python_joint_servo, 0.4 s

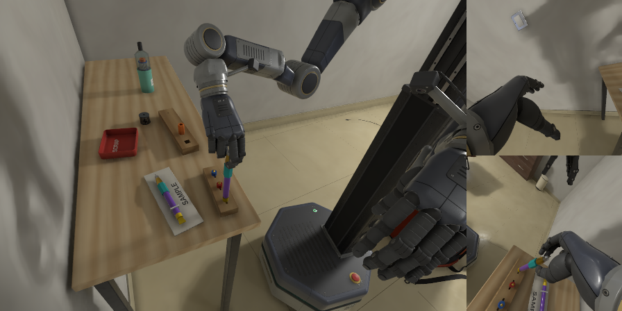R joints -24 49 11 60 31 -101 -76, 513 61 959, 0 3 -100, -17 99 3, 24, tips 15 27 124, 24 66 125, 6 67 125, -10 40 66, -21 39 59. L joints 33 -1 -1 141 9 -87 11, 377 331 1044, 34 -7 -94, -78 -58 -24, 96, tips 15 12 123, 21 -106 124, 4 -106 125, -13 -107 122, -28 -104 102. Torso joints 644. Base. Camera 629 454 1323, -23 -71 -66, -97 25 7
right.servo_j([-0.419, 0.855, 0.195, 1.041, 0.537, -1.765, -1.319])
right.gripper.move(0.024)
right.move_thumb(0.015, 0.027, 0.124)
right.move_index(0.024, 0.066, 0.125)
right.move_middle(0.006, 0.067, 0.125)
right.move_ring(-0.010, 0.040, 0.066)
right.move_little(-0.021, 0.039, 0.059)
left.servo_j([0.577, -0.026, -0.012, 2.463, 0.153, -1.519, 0.195])
left.gripper.move(0.096)
left.move_thumb(0.015, 0.012, 0.123)
left.move_index(0.021, -0.106, 0.124)
left.move_middle(0.004, -0.106, 0.125)
left.move_ring(-0.013, -0.107, 0.122)
left.move_little(-0.028, -0.104, 0.102)
torso.move(0.644)
base.move(0.000, 0.000, 0.000)

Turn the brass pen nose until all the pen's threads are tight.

right.servo_j([-0.367, 1.177, 0.029, 0.440, 0.600, -1.909, -1.952])
right.move_index(0.024, 0.067, 0.125)
left.servo_j([0.578, -0.027, -0.011, 2.465, 0.155, -1.520, 0.194])
